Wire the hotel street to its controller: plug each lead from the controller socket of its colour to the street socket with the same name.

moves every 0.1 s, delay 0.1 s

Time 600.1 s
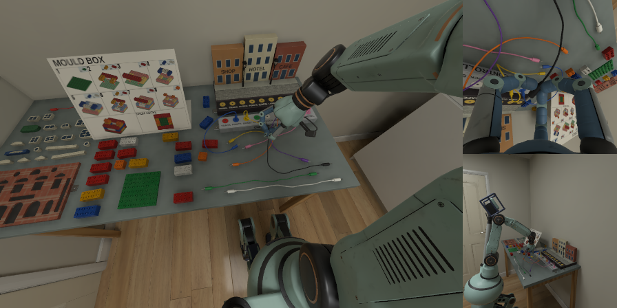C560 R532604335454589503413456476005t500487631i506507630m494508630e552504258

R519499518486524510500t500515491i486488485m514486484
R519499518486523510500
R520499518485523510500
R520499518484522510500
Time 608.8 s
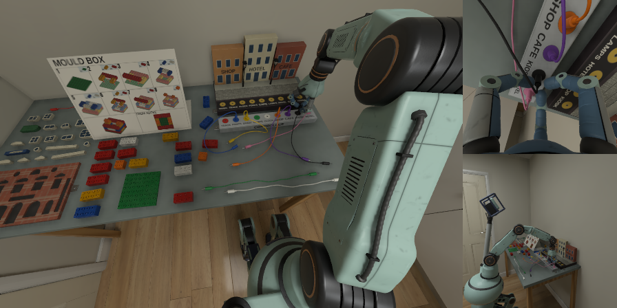C560 R578620380499600500493500600017t500482633i513508632m487510632e562528300

Rm498499500
Ri501500500
Rt500506499i496497500m504497500
R500501500m504498500
Rm504498500
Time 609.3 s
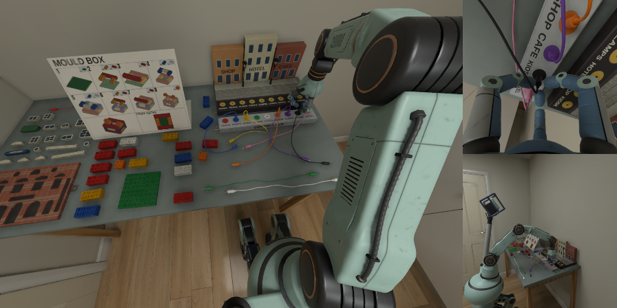C560 R577620380500600500493500600013t500485633i513507632m487508632e561528300

R501502500t500504500i496498500m504498500
R501502500t500504500i496498500m504497500
R500503500t500504500i496498500m504497500
R500504500t500499500i496498500m499500500
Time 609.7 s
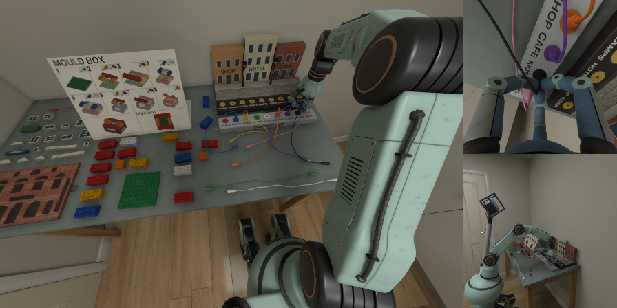C560 R578621380500600500493500600003t500490632i508505633m491505633e562528300

R500508500i496498500m499500500
R500512500t500504498i495497497m505497497
R500514500i496498497m506497497
R501516499
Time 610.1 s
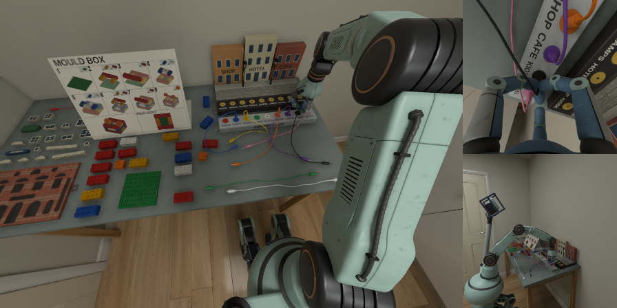C560 R578622380500600500493500600002t500490632i506503632m491506632e562528301

R501514500i496498497m506496497
R501514500
R501514500t500505499i494496497m508495497
hold
Rt500506498i493495496m509494496
hold
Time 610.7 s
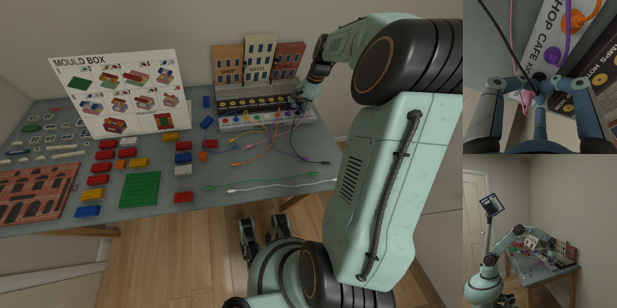C560 R578623381501600501493500600002t500490630i506504630m491506631e562528302

R501513500t500507498i492495495m510493495
R501506500t500507497i491494494m511493494
R501500500
R501499500t500508495i490494492m512492492
Rt500509495i489493491m513492491
R501500500
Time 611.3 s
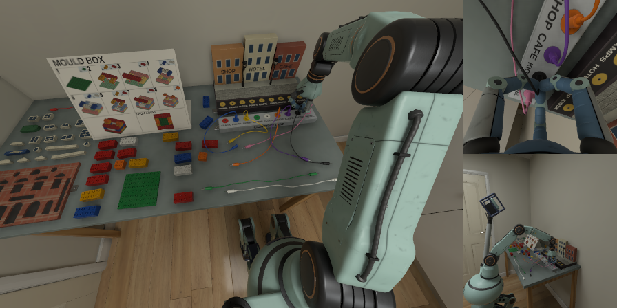C560 R578622380500600500493500600002t500491632i506503632m492506632e561528301

Rt500510493i488493489m514491489
hold
Rt500505495i493496492m508494492
Rt500494499i505503498m497500498
Rt500487501i513507501m489505500
Rt500486501i515509502m488506501
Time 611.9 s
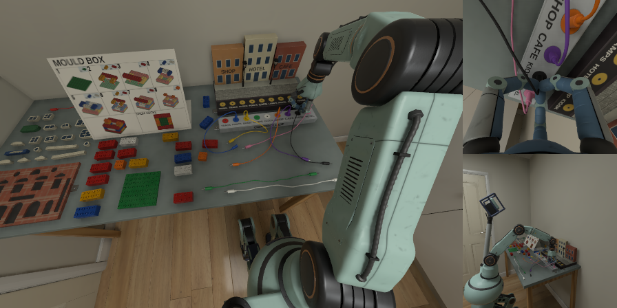C560 R578622380500600500493500600002t500490631i506504630m492506631e562528301

Rt500491501i511506502
Rt500497500i504503501
hold
hold
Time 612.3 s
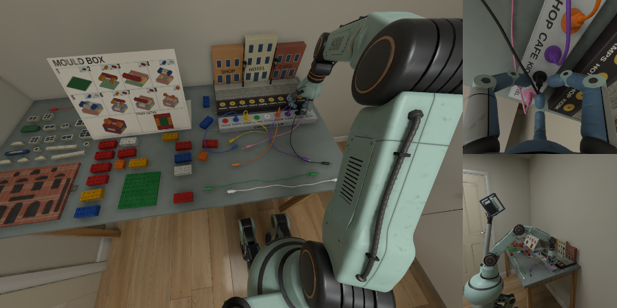C560 R578622380500600500493500600030t500477632i520512633m480511632e562528301

R500499500
R500498500
R500496500
R500493500
R500486500
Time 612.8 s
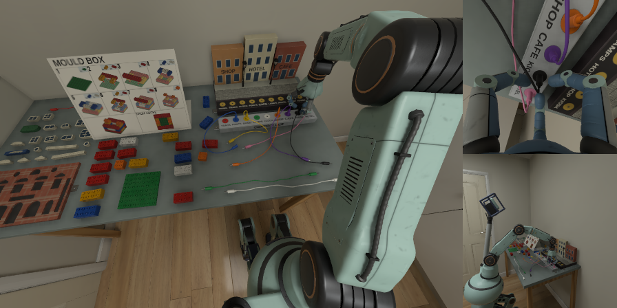C560 R578621380500600500493500600030t500477632i520512633m480512632e562528300

R500479500
R500473500
R500472501
R500478500
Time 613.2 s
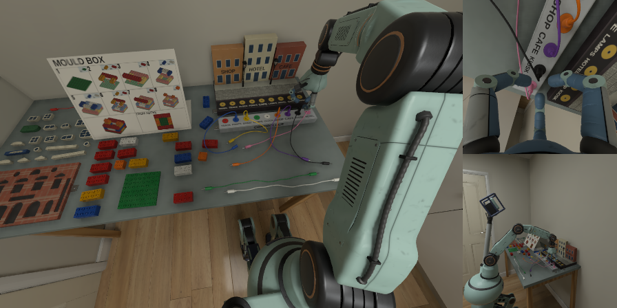C560 R578613380500600500493500600030t500477632i520512633m480512632e561526298

R500485500
R500493500
hold
hold
